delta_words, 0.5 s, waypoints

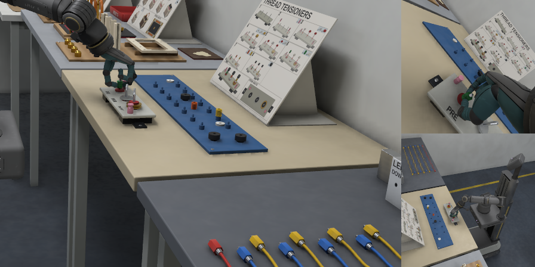R -167 432 1644, 5 100 0, 90 -4 43, 6, tips 14 25 90, 15 50 92, 6 38 53. Base. Camera 470, 3 31 95, 100 -8 0

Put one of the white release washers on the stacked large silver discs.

R right 13 up 34 away 25 ccw 1 open 14t499491501i499511500m500499506 B500500500
